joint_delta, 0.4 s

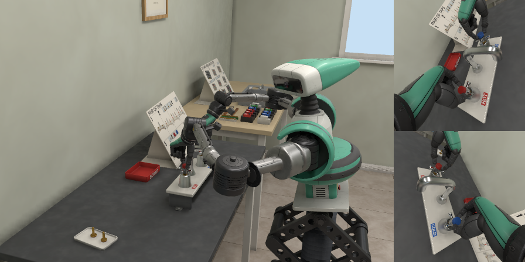R joints 97 58 -80 117 83 -62 16, 489 -104 161, 0 0 -100, 71 70 0, 8, tips 15 30 124, 15 63 126, 6 43 71, -9 40 63, -21 39 57. L joints 96 58 -80 117 83 -62 16, 489 107 162, 0 0 -100, -71 70 0, 10, tips 15 -29 124, 15 -65 126, 6 -44 74, -10 -40 66, -21 -39 59. Torso joints 218. Base. Camera -2 1510 812, 29 -90 -33, -95 -31 2

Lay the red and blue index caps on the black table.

R500500500500500500500492t501509498i501491498m500500495r499501495l500501497 L500500500500500500500490t500492498i501508498m500500495r500500495l501500497 B500500500
